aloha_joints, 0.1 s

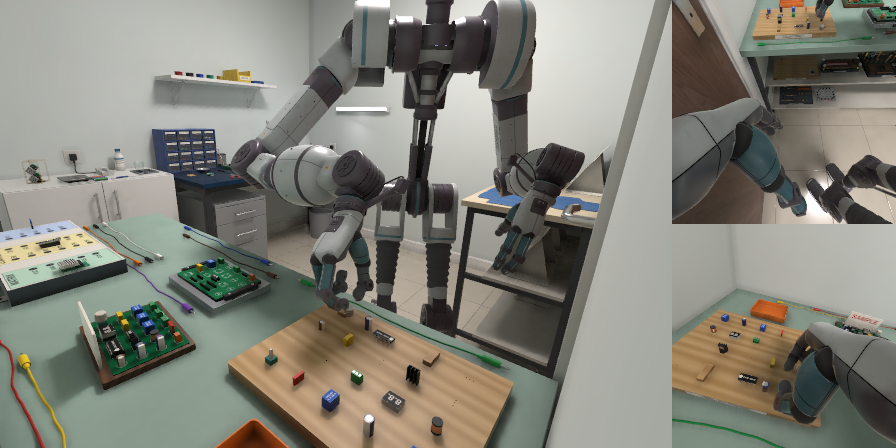R joints 25 41 -43 115 6 -79 97, 607 -197 58, 21 27 -94, 76 -65 -1, 8, tips 24 38 133, 26 78 136, 9 54 93. L joints -22 19 5 139 37 -91 10, 256 187 50, -40 -26 -88, -91 25 34, 119, tips 21 14 152, 30 -130 154, 6 -130 154. Torso joints 569. Base. Camera 1132 -182 376, -95 -8 -31, -9 100 2
[-0.376, 0.326, 0.079, 2.417, 0.653, -1.593, 0.170, 1.00, 0.021, 0.014, 0.152, 0.030, -0.130, 0.154, 0.006, -0.130, 0.154, 0.437, 0.720, -0.744, 2.006, 0.108, -1.381, 1.686, 0.06, 0.024, 0.038, 0.133, 0.026, 0.078, 0.136, 0.009, 0.054, 0.093, 0.569, 0.000, 0.000, 0.000]

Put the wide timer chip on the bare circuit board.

[-0.377, 0.326, 0.080, 2.418, 0.654, -1.592, 0.170, 1.00, 0.021, 0.013, 0.152, 0.030, -0.130, 0.154, 0.006, -0.130, 0.154, 0.476, 0.644, -0.767, 1.955, 0.080, -1.400, 1.669, 0.06, 0.024, 0.038, 0.133, 0.026, 0.078, 0.136, 0.009, 0.054, 0.093, 0.569, 0.000, 0.000, 0.000]
